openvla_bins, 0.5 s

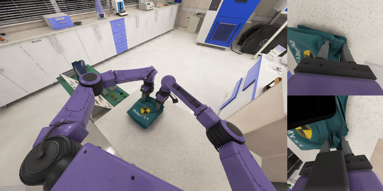R 111 81 683, -14 75 64, 65 -42 63, 40. L 14 15 738, -14 75 65, 65 -43 63, 39. Base. Head 22 50. Camera 639, 0 -64 -77

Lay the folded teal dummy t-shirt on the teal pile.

135 123 133 135 133 123 107 135 123 134 135 134 123 106 128 128 128 128 128
